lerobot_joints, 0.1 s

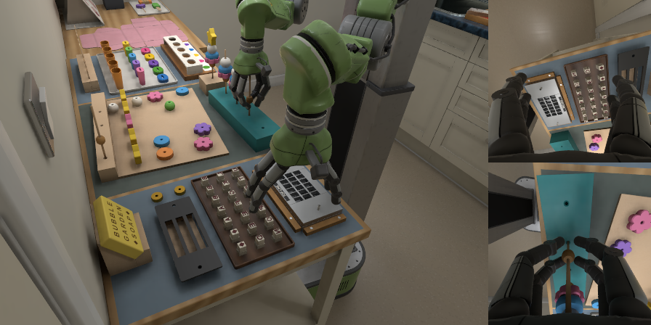R joints -46 -37 47 99 126 140 162, 267 -5 95, 0 0 -100, 99 16 0, 13, tips 18 -15 147, 18 15 147, -18 14 146, -18 -14 146. L joints 40 -32 74 68 124 142 -107, 345 424 148, 0 0 -100, 98 -18 0, 126, tips 18 74 147, 18 -74 147, -18 -74 147, -18 74 147. Torso joints 847. Base. Camera 581 799 576, -27 -72 -64, -94 34 2
{"right_j1.pos": -45.6, "right_j2.pos": -36.5, "right_j3.pos": 47.3, "right_j4.pos": 98.6, "right_j5.pos": 125.9, "right_j6.pos": 140.3, "right_j7.pos": 162.2, "right_grip.pos": 10, "right_thumb_x.pos": 18.3, "right_thumb_y.pos": -14.5, "right_thumb_z.pos": 146.8, "right_index_x.pos": 18.4, "right_index_y.pos": 14.5, "right_index_z.pos": 146.6, "right_middle_x.pos": -18.4, "right_middle_y.pos": 14.4, "right_middle_z.pos": 146.2, "right_ring_x.pos": -18.4, "right_ring_y.pos": -14.2, "right_ring_z.pos": 146.1, "left_j1.pos": 40.4, "left_j2.pos": -31.9, "left_j3.pos": 73.9, "left_j4.pos": 67.9, "left_j5.pos": 124.4, "left_j6.pos": 142.2, "left_j7.pos": -106.6, "left_grip.pos": 100, "left_thumb_x.pos": 18.4, "left_thumb_y.pos": 74.0, "left_thumb_z.pos": 146.6, "left_index_x.pos": 18.4, "left_index_y.pos": -74.1, "left_index_z.pos": 146.5, "left_middle_x.pos": -18.4, "left_middle_y.pos": -74.1, "left_middle_z.pos": 146.5, "left_ring_x.pos": -18.4, "left_ring_y.pos": 74.1, "left_ring_z.pos": 146.5, "t1.pos": 846.5, "forward.pos": 0.0, "left.pos": 0.0, "turn_left.pos": 0.0}

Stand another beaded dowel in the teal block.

{"right_j1.pos": -45.7, "right_j2.pos": -37.6, "right_j3.pos": 50.0, "right_j4.pos": 98.0, "right_j5.pos": 123.7, "right_j6.pos": 143.5, "right_j7.pos": 159.8, "right_grip.pos": 17, "right_thumb_x.pos": 18.3, "right_thumb_y.pos": -20.0, "right_thumb_z.pos": 146.8, "right_index_x.pos": 18.4, "right_index_y.pos": 20.0, "right_index_z.pos": 146.7, "right_middle_x.pos": -18.4, "right_middle_y.pos": 20.3, "right_middle_z.pos": 147.2, "right_ring_x.pos": -18.4, "right_ring_y.pos": -20.2, "right_ring_z.pos": 147.1, "left_j1.pos": 40.3, "left_j2.pos": -31.9, "left_j3.pos": 74.2, "left_j4.pos": 67.8, "left_j5.pos": 124.2, "left_j6.pos": 142.5, "left_j7.pos": -106.7, "left_grip.pos": 100, "left_thumb_x.pos": 18.4, "left_thumb_y.pos": 74.0, "left_thumb_z.pos": 146.6, "left_index_x.pos": 18.4, "left_index_y.pos": -74.1, "left_index_z.pos": 146.5, "left_middle_x.pos": -18.4, "left_middle_y.pos": -74.1, "left_middle_z.pos": 146.5, "left_ring_x.pos": -18.4, "left_ring_y.pos": 74.1, "left_ring_z.pos": 146.5, "t1.pos": 845.6, "forward.pos": 0.0, "left.pos": 0.0, "turn_left.pos": 0.0}
